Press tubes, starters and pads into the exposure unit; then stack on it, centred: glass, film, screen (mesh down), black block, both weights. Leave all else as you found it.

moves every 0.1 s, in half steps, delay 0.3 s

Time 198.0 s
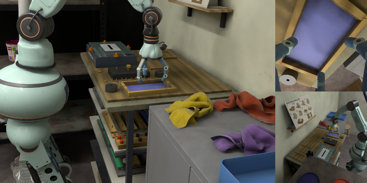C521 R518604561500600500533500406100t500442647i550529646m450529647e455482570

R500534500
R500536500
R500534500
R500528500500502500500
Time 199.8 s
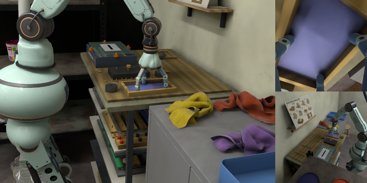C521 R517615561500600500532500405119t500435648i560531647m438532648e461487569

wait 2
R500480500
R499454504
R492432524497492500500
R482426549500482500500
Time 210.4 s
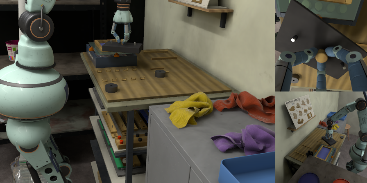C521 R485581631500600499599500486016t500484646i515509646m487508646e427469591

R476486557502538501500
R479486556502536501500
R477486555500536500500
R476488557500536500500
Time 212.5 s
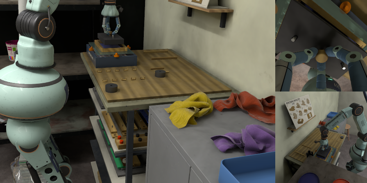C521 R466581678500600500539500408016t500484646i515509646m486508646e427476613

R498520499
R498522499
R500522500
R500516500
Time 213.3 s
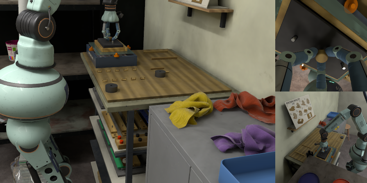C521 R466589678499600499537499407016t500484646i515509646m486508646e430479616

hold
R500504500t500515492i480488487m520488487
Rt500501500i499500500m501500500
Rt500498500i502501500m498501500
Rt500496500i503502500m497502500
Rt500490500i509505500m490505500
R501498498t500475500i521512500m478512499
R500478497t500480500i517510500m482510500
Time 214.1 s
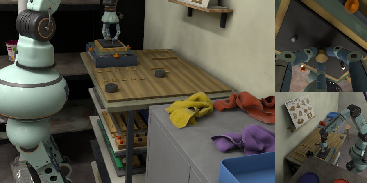C521 R466590678499600499537500407020t500483646i516510646m485509647e430479616

R500458493t500488500i511506500m488507500
R503458462m497502500
R507470426
R509492403
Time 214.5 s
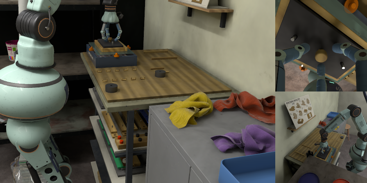C521 R466588678499600499537499407058t500463647i532519647m469518647e429478616

R511512394500500500500
R512522389
R512520392
R510520391
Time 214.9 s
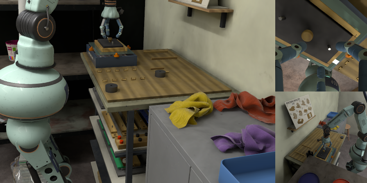C521 R467582664499600500537500407064t500460647i535520646m465520647e426472605

R509520393498500499500
R510520391
R510520391
R512520389
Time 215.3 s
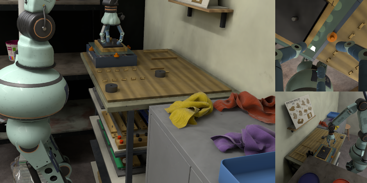C521 R469587640499600500537500407064t500460647i535520646m465520647e423468593

R512520392
R512520392498500499500
R510522391
R510522391
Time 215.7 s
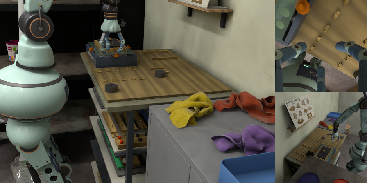C521 R472591616499600500537501407064t500460647i535520646m465520647e420466585

R512520389
R513520391
R513522391
R513520391498500499500
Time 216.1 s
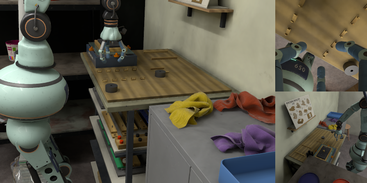C521 R474596593500600501537501407064t500460647i535520646m465520647e421466580

R512520395
R510516415
R507512443
R504506471
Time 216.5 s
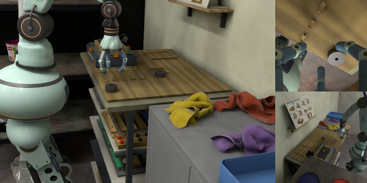C521 R476600569500600501537501407064t500460647i535520646m465520647e426467575

hold
hold
hold
R500512500
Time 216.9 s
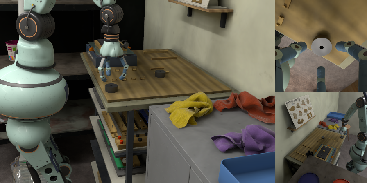C521 R478603556500600501537501407064t500460647i535520646m465520647e431469570

R500526500
R502534501
R502538501
R500536500
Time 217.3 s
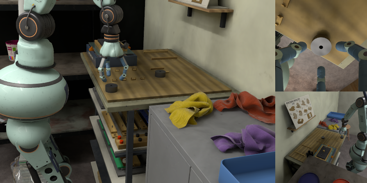C521 R478604556500600500537500407064t500460647i535520646m465520647e432469570

R500528500498500499500
R500514500
hold
hold
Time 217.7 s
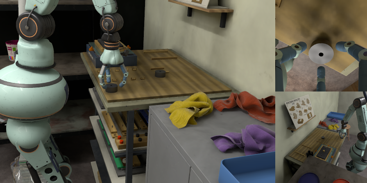C521 R478612556500600500537500407064t500460647i535520646m465520647e439472568

Rt500505500i496498500m504497500
hold
Rt500505500i496498500m504497500
Rt500505500i496498500m504498500
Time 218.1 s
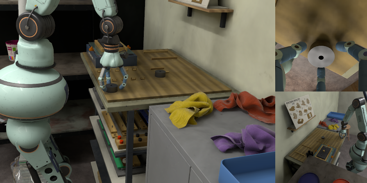C521 R478614556500600499537499407064t500460647i535520646m465520647e441473568

Rt500505500i496498500m504498500
Rt500505500i496498500m504498500
Rt500505500i496498500m504498500
Rt500499500i496497500m501499500
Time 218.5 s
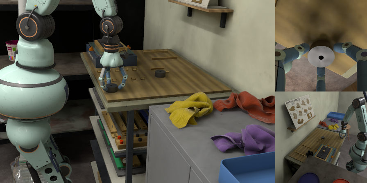C521 R478614556500600499537499407052t500467647i530518646m470517647e441473568

Rt500509497i489493496m512493496
Rt500519492i477486489m524486488
Rt500528487i468481481m534481480
Ri469482482m532482481
R500496500i469483482m532481481
R500478500t500525488
R500454500
R500426500
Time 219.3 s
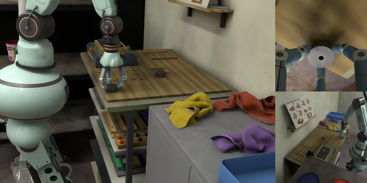C521 R478614556500600499537499407043t500472646i526514646m474515646e441473568

R500402500
R500392500
R498394506
R496408532
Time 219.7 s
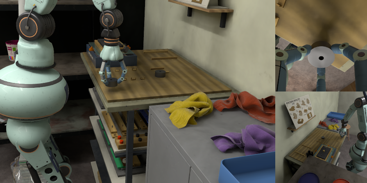C521 R478605556500600499537499407043t500472646i526515646m474515646e432469570

R493424560
R490454585502502501500
R489480599i469484482
R489496603502502501500
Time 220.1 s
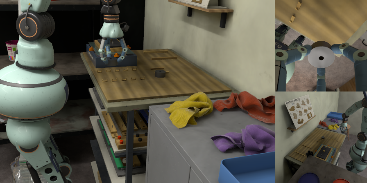C521 R477582559501600499537499407042t500472646i526515646m474515646e412464575

R488500608
R487502609
R488500608502502501500
R488500608
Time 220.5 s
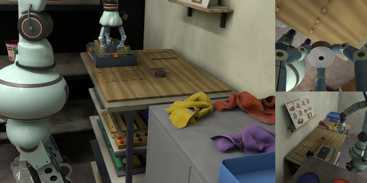C521 R475576579500600499536499407042t500472646i526515646m474515646e404463577

R487500609503502500500
R487500609503502500500
R487500609i469485482m532480480
R488500608502502501500
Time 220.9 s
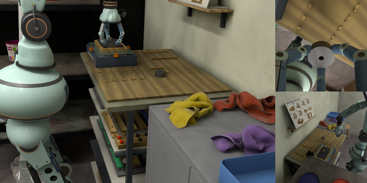C521 R472576602500600499535499406042t500472646i525515646m474515646e406463577

R488500608
R488500608
R487500609503502500500
R486500607
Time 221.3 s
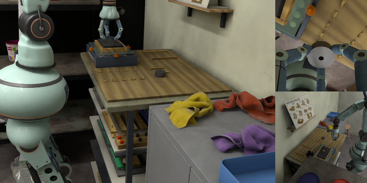C521 R469576625500600499534499406042t500472646i525515646m473515646e413464582

R488500608
R488502608502502501500
R486502607
R486500607
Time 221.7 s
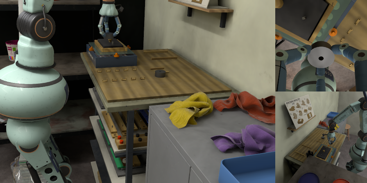C521 R467576648501600499533499405042t500472646i525515645m473515646e419467593

R488500605503502500500
R488502605
R491506597
R493520567
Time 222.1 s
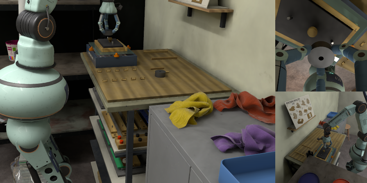C521 R464576671500600499532499405042t500472646i525515645m473515646e424472607

R496530532
R497520510
hold
hold
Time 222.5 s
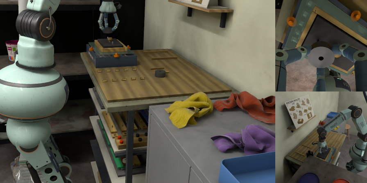C521 R462579691500600499531499405042t500472646i525515645m473515646e427480620

hold
R503510500499502502500
R503520502
R503524502499502502500
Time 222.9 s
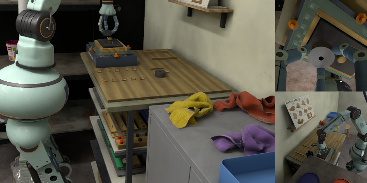C521 R461582692500600500531500405042t500472646i525515645m473515646e427481622

R500518500
R498516499
R500516500
R500510500t499524489i470484483m533482480
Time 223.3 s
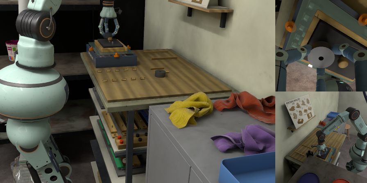C521 R462586693499600499530499404042t500472646i525515645m473515646e429483624

hold
hold
R498500499t500513495i484491493m518490492
R500500500t500500499i499500500m500499500
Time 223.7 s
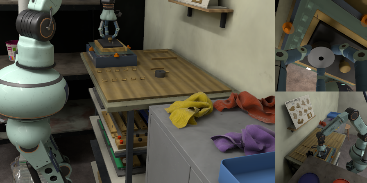C521 R462589693499600499530499404042t500472646i525515645m473515646e429484625

Rt500498500i502501500m498501500
Rt500496500i503502500m497502500
Rt500491500i508504500m494504500
Rt500489501i509505501m493505500
Rt500493501i506503501m496503500
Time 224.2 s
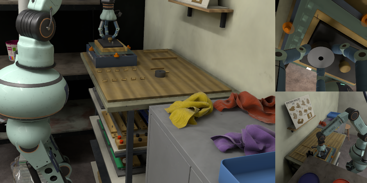C521 R462589693499600499530499404047t500470646i527516646m471516646e429484625

hold
hold
hold
R500488500
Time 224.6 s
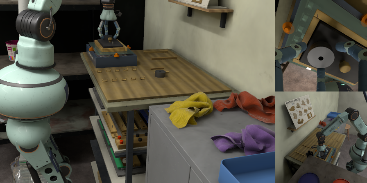C521 R462589693499600499530499404064t500460647i535520647m465520646e429484625

R500466500
R513456482500496500500
R538464456500488500500
R557484433500482500500
R567506422500480500500
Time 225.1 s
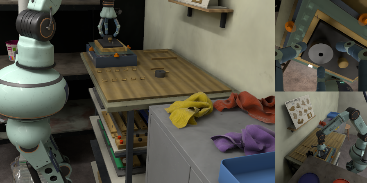C521 R462584692499600499530499405064t500460647i535520647m465520646e429483624

R569520419500478500500
R573524417500478500500
R571524416500478500500
R570522418500478500500
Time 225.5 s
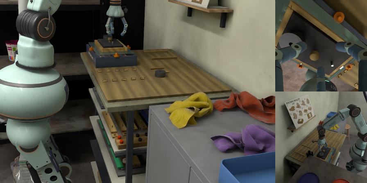C521 R472582680499600499541500409064t500460647i535520647m465520646e431479616

R570522418498478499500
R570524418500478497500
R571524416500478497500
R570524418500478500500
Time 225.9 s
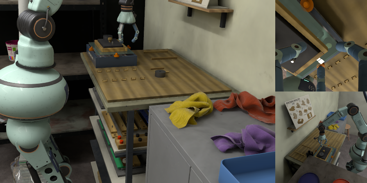C521 R490587660499600500557501418064t500460647i535520647m465520646e437479609

R569524419500478500500
R571524416498478499500
R570522418500478497500
R569522419500480497500
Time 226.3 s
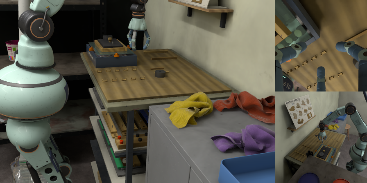C521 R505593642499600500570501428064t500460647i535520647m465520646e445480603

R570524418498480499500
R570524418498478499500
R561522431501480498500
R544518450501486498500
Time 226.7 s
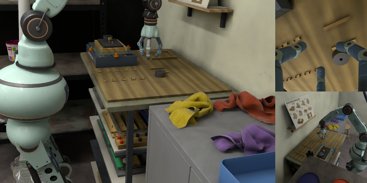C521 R521598623500600500580500440064t500460647i535520647m465520646e454485597

R523512472498492499500
R508506489
hold
hold
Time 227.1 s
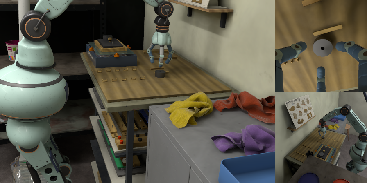C521 R532602610500600501587501451064t500460647i535520647m465520646e462491592

hold
R500512500
R500526500
R500536500
R500538500
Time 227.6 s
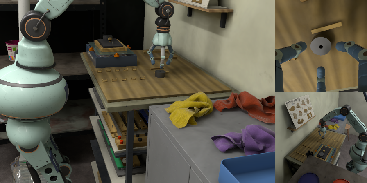C521 R533603609500600500588500452064t500460647i535520647m465520646e463491591

R500536500
R500528500
R498516499
hold
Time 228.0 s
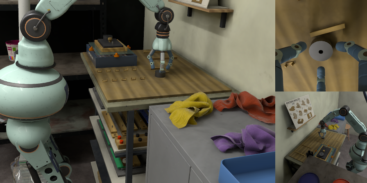C521 R533610609500600500588500452064t500460647i535520647m465520646e466494592

hold
R500500500500502500500
hold
hold
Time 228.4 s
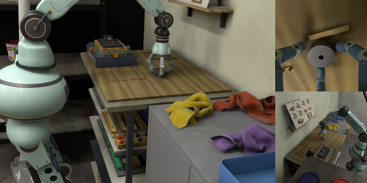C521 R533614609500600500588500452064t500460647i535520647m465520646e468496592

Rt500505500i496497500m504498500
hold
Rt500505500i496497500m504498500
Rt500505500i496497500m504498500
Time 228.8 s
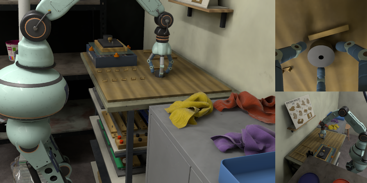C521 R533614609500600500587500451064t500460647i535520647m465520646e468496592

Rt500505500i496497500m504498500
Rt500505500i496498500m504498500
Rt500502500i495498500m504498500
Rt500500499i495498500m504498500
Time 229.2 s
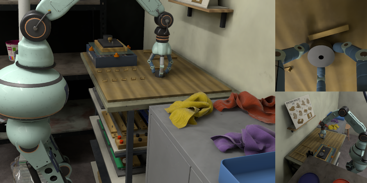C521 R533614609500600500587500451052t500467647i530517647m470517646e468496592

Rt500502500i498499500m501499500
Rt500513496i487492494m513492495
Rt500523491i475485486m525486487
Rt500529487i467481480m533481481
Rt500527487m532482481
hold
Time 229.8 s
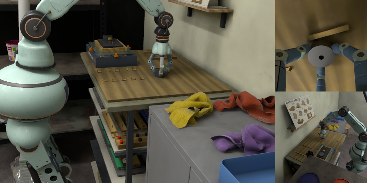C521 R533614609500600500587500451044t500470647i526515647m473515646e467496592

R502494501
R502478501i469480481m532483482
R500456500
R497428500
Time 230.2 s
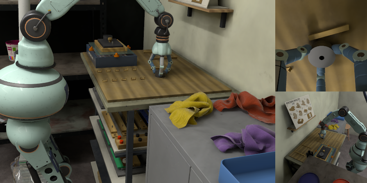C521 R533614609500600500587500451042t500472646i525516646m474514646e468496592

R499402502
R496392505
R488398509
R467418528500504500500
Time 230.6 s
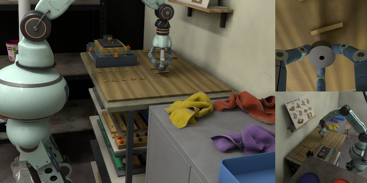C521 R533602609500600500587500451042t500472646i526515646m474515646e464492591

R445440549500506500500
R429468562500506500500
R423488568500508500500
R423498568499508502500
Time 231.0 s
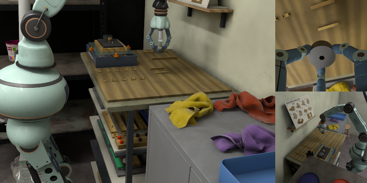C521 R528583614501600500586500449042t500472646i526515646m474515646e454483590

R423500568500508503500
R420500568502508501500
R420498568502508501500
R420496568502508501500
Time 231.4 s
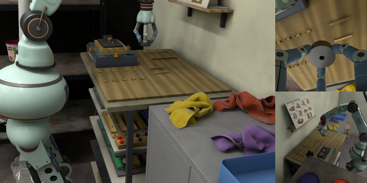C521 R511580628500600499583499445042t500472646i526515646m474515646e443477594

R422498569502510501500
R422498569500510500500
R420498568500508500500
R422498566502508501500t500525488i468479480m532484481
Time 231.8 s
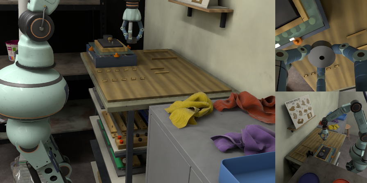C521 R494580643500600500580500440042t500472646i526515646m474515646e435474598

R427498563502508501500
R446502547
R465506531500502503500
R484504515
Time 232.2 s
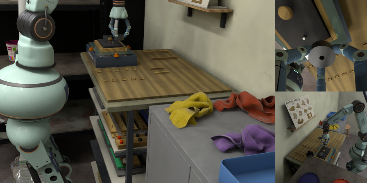C521 R477580658501600500575499434042t500472646i526515646m475515646e429472602

hold
hold
hold
R498510499501502498500
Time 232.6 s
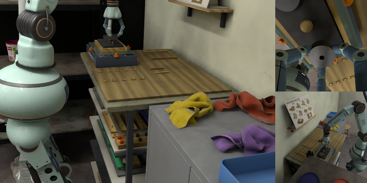C521 R470582664500600500574500433042t500472646i526515646m475515646e427473605

R498522499
R498522499
R500518500
R500516500
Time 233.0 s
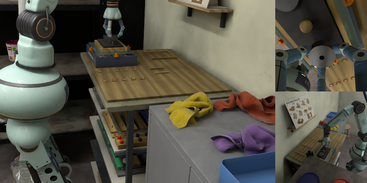C521 R470583664500600500574500432042t500472646i526515646m475515646e427473605

R498516499
hold
R500502500
hold
